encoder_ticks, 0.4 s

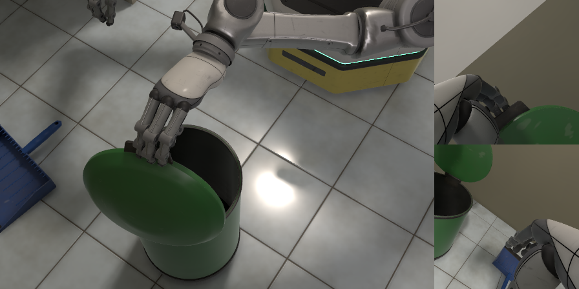R joints 40 59 -27 109 -131 81 -138, 616 -271 495, 0 0 -100, 100 0 0, 104, tips 9 -10 133, 25 112 135, 7 113 135, -11 113 131. L joints 58 13 -44 69 -19 -61 71, 881 35 593, 65 7 -76, -75 -9 -65, 54, tips 13 -16 134, 24 -86 135, 6 -86 135, -11 -87 132. Torso joints 266. Camera 1123 328 1264, -38 -29 -88, -57 82 -2
2499,2722,1737,3287,556,2968,480,104,9,-10,133,25,112,135,7,113,135,-11,113,131,2714,2201,1545,2829,1828,1357,2854,54,13,-16,134,24,-86,135,6,-86,135,-11,-87,132,266

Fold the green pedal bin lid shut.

2499,2722,1737,3287,555,2968,480,104,9,-10,133,25,112,135,7,113,135,-11,113,131,2585,2202,1484,2991,1648,1302,2924,53,13,-16,134,25,-85,135,6,-87,136,-11,-87,132,266
